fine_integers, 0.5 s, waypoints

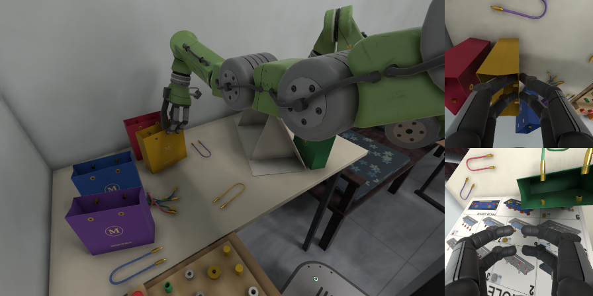R 446 -202 198, 33 -3 -94, -73 63 -28, 10, tips 18 -15 130, 18 11 128, -18 12 129, -18 -12 129. L 681 151 142, 1 35 -94, -100 4 0, 0, tips 19 6 147, 18 -10 147, -18 -8 147, -18 7 147. Base. Camera 121 450 509, 59 -55 -59, -69 -72 -2
44642,-20153,19786,-12195,25687,-2517,999,1815,-1458,12963,1842,1141,12841,-1842,1181,12873,-1842,-1184,12861,68146,15074,14223,-19834,20662,3623,4,1851,637,14730,1842,-966,14659,-1842,-809,14738,-1842,745,14734,0,0,0

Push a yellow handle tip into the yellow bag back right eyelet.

40199,-14715,20274,-12557,25416,-2392,1627,1819,-1684,13114,1842,1634,13054,-1842,1606,13078,-1842,-1619,13051,67813,18125,15855,-18497,21152,3052,0,1851,-1071,13788,1842,1387,13383,-1842,1742,13307,-1842,-1720,13290,-7,6,1
